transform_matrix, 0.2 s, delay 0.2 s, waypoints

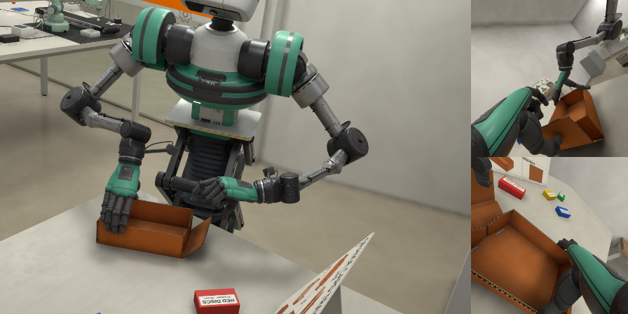R 467 -88 45, -1 1 -100, 99 15 -1, 96, tips 14 -37 106, 21 130 107, 4 128 109, -13 128 107, -30 121 88. L 440 103 110, 24 -62 -75, -28 70 -66, 43, tips 15 -7 118, 15 -86 119, 6 -44 74, -10 -40 66, -22 -39 60. Base. Camera 1561 338 772, -90 -14 -41, -21 97 14
right matrix: -0.149 0.989 -0.015 0.467 0.989 0.150 0.005 -0.088 0.008 -0.014 -1.000 0.045; gripper: 0.096; thumb: 0.014 -0.037 0.106; index: 0.021 0.130 0.107; middle: 0.004 0.128 0.109; ring: -0.013 0.128 0.107; little: -0.030 0.121 0.088
left matrix: -0.931 -0.276 0.238 0.440 -0.364 0.695 -0.620 0.103 0.005 -0.664 -0.748 0.110; gripper: 0.043; thumb: 0.015 -0.007 0.118; index: 0.015 -0.086 0.119; middle: 0.006 -0.044 0.074; ring: -0.010 -0.040 0.066; little: -0.022 -0.039 0.060
base: 0.000 0.000 0.000

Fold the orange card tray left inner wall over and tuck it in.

right matrix: -0.144 0.990 0.003 0.468 0.990 0.144 0.005 -0.089 0.005 0.004 -1.000 0.029; thumb: 0.015 -0.036 0.107; index: 0.021 0.128 0.107; little: -0.029 0.122 0.088
left matrix: -0.933 -0.204 0.298 0.463 -0.361 0.506 -0.783 0.069 0.009 -0.838 -0.545 0.127; gripper: 0.032; thumb: 0.015 -0.014 0.118; index: 0.015 -0.079 0.119; middle: 0.006 -0.044 0.071; ring: -0.010 -0.040 0.063; little: -0.021 -0.039 0.058
base: 0.000 0.000 -0.001
